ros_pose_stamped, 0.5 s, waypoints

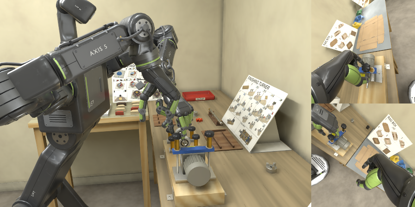R 386 -303 1168, -33 -10 -94, 90 27 -34, 26, tips 15 18 124, 15 75 126, 7 44 74, -10 40 66, -22 39 60. L 413 -71 1032, 0 1 -100, -71 71 0, 26, tips 15 -19 124, 16 -76 125, 6 -44 74, -10 -40 66, -22 -39 60. Base. Camera 521 -924 1407, -20 94 -29, 98 19 -5
right_pose: {position: {x: 0.3859, y: -0.3026, z: 1.1681}, orientation: {x: -0.587, y: -0.791, z: 0.140, w: 0.103}}
right_gripper: {position: 0.0262}
right_thumb: {thumb_x: 0.0150, thumb_y: 0.0184, thumb_z: 0.1242}
right_index: {index_x: 0.0148, index_y: 0.0754, index_z: 0.1258}
right_middle: {middle_x: 0.0066, middle_y: 0.0439, middle_z: 0.0739}
right_ring: {ring_x: -0.0098, ring_y: 0.0400, ring_z: 0.0658}
right_little: {little_x: -0.0215, little_y: 0.0388, little_z: 0.0596}
left_pose: {position: {x: 0.4132, y: -0.0715, z: 1.0324}, orientation: {x: -0.382, y: 0.924, z: 0.004, w: 0.003}}
left_gripper: {position: 0.0257}
left_thumb: {thumb_x: 0.0152, thumb_y: -0.0190, thumb_z: 0.1242}
left_index: {index_x: 0.0155, index_y: -0.0756, index_z: 0.1252}
left_middle: {middle_x: 0.0063, middle_y: -0.0438, middle_z: 0.0738}
left_ring: {ring_x: -0.0101, ring_y: -0.0400, ring_z: 0.0658}
left_little: {little_x: -0.0216, little_y: -0.0390, little_z: 0.0596}
base: {forward: 0.0000, left: 0.0000, turn_left: 0.000}

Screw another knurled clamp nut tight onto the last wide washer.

right_pose: {position: {x: 0.3857, y: -0.3021, z: 1.1684}, orientation: {x: -0.584, y: -0.794, z: 0.137, w: 0.099}}
right_thumb: {thumb_x: 0.0152, thumb_y: 0.0185, thumb_z: 0.1242}
right_index: {index_x: 0.0150, index_y: 0.0762, index_z: 0.1257}
right_middle: {middle_x: 0.0066, middle_y: 0.0438, middle_z: 0.0735}
right_ring: {ring_x: -0.0098, ring_y: 0.0400, ring_z: 0.0655}
right_little: {little_x: -0.0214, little_y: 0.0388, little_z: 0.0596}
left_pose: {position: {x: 0.4108, y: -0.0814, z: 1.0322}, orientation: {x: -0.381, y: 0.925, z: 0.001, w: 0.003}}
left_gripper: {position: 0.0211}
left_thumb: {thumb_x: 0.0151, thumb_y: -0.0220, thumb_z: 0.1248}
left_index: {index_x: 0.0155, index_y: -0.0718, index_z: 0.1244}
left_middle: {middle_x: 0.0063, middle_y: -0.0438, middle_z: 0.0734}
left_ring: {ring_x: -0.0101, ring_y: -0.0405, ring_z: 0.0649}
left_little: {little_x: -0.0211, little_y: -0.0391, little_z: 0.0590}
base: {forward: -0.0001, left: 0.0001, turn_left: 0.000}
